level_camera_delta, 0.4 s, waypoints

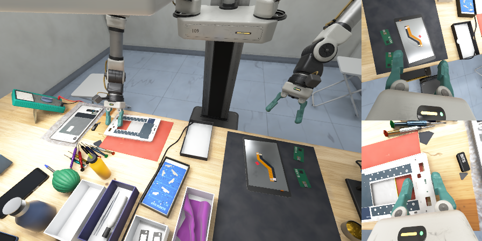R -309 493 474, -13 77 -63, -98 0 21, 38. L 301 372 369, -44 74 -51, -76 0 65, 72. Camera 513, -4 72 69, 100 5 0

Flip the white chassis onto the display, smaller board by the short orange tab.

R501500500500500500487
